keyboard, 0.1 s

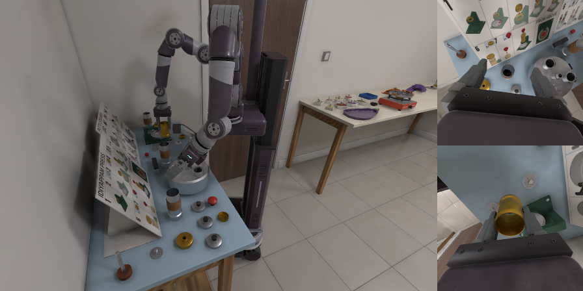R -313 555 1129, 1 100 0, -99 1 -10, 52. L -138 437 576, -64 76 11, 20 4 98, 94. Base. Camera 690, 1 52 86, 100 -2 0

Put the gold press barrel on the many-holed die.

R> a7 r17 w12 x14
